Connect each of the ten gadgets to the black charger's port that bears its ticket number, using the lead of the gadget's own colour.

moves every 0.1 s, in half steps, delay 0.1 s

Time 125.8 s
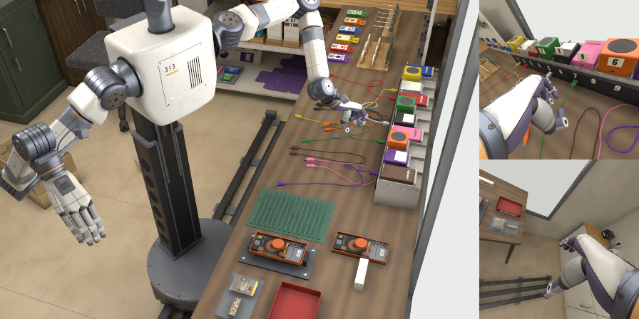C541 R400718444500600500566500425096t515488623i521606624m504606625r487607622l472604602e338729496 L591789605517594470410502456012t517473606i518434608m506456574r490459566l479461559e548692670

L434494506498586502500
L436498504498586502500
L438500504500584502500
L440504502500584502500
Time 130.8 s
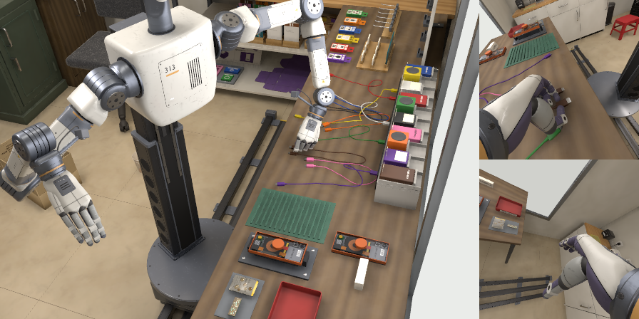C541 R400718444500600500566500425096t515488623i521606624m504606625r487607622l472604602e338729496 L539811608467594509528500596004t518468607i518441608m507456567r490460560l479460554e552697665

hold
Lm500499497r500499498l500499498
hold
hold
L500498500r499499499l500500499
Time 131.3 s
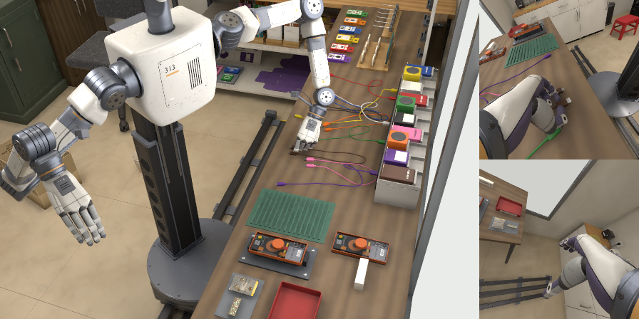C541 R400718444500600500567500425096t515488623i521606624m504606625r487607622l472604602e338729495 L539811608467594509528500596004t518468607i518441608m507455563r490458557l478458552e552697665

L500494502
L499486506t499494497r500499499
L495480513t499496498i501505497
L488490519t499497498m500500501r500499500l501500501
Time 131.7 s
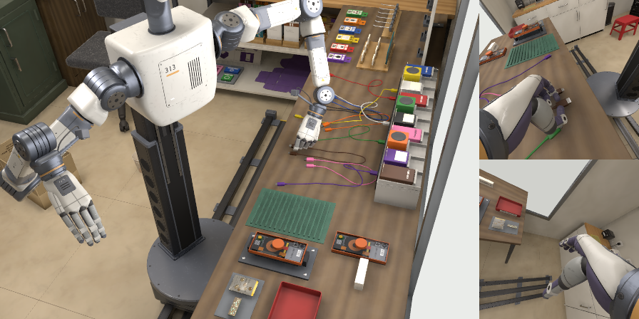C541 R400718444500600500566500425096t515488623i521606624m504606625r487607622l472604602e338729495 L539809608467594510528500596004t518468607i518441608m507455563r490458556l478458551e551696666

L486508523r500500501
L490518519i501504498m500500502
L497518510r500501501l500501501
L498512504
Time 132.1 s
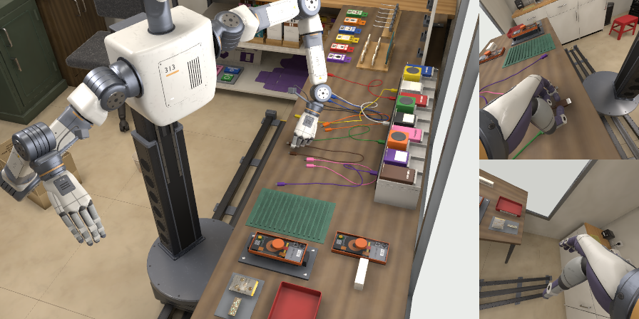C541 R400718444500600500566500425096t515488623i521606624m504606625r487607622l472604602e338729495 L537810612467594510528500596004t517468607i518441608m507455564r490458557l478458552e549695668

hold
Li501505498
Lt500496498i501506497m500500499r500499500
Lt500495497i501507497r500499499l501499499
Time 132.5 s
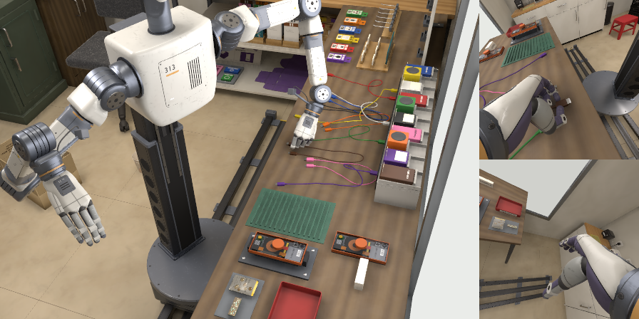C541 R400718444500600500566500425096t515488623i521606624m504606625r487607622l472604602e338729495 L537811613467594510528500596004t517467607i519441608m507455565r490458557l478459552e550696667

Lt500498499i500503499
Lt499500500i500501500m500500501r500501500l500501500
Lt500502500i500498500m500500501l500501501
L500502500t500505500i500495500
Lt500507500i499492500m500501502r500500502l500500502
Lt500503500m500501505r500501504l501502503
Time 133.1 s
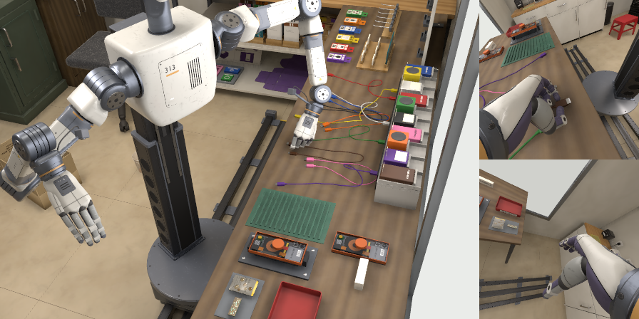C541 R400718444500600500566500425096t515488623i521606624m504606625r487607622l472604602e338729496 L536811613467594510528500596007t517469607i518439608m507455565r490459557l478460552e550696667

Li499497500m500501507l501501505
Lm500500506r500502504
Lm500500504
Lr500500502l500500502
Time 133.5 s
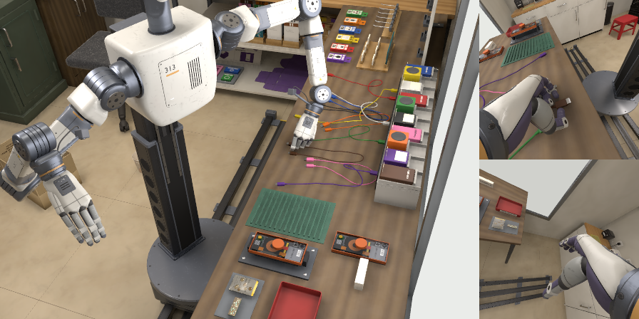C541 R400718444500600500566500425096t515488623i521606624m504606625r487607622l472604602e338729495 L536811613467594510528500596013t517473607i517433608m507457572r490460562l479461557e550696667

L500502502500496500500m500500501r500500502
L501504506500488500500l500500502
L501504508500488500500r500500502
L501504506m500500501
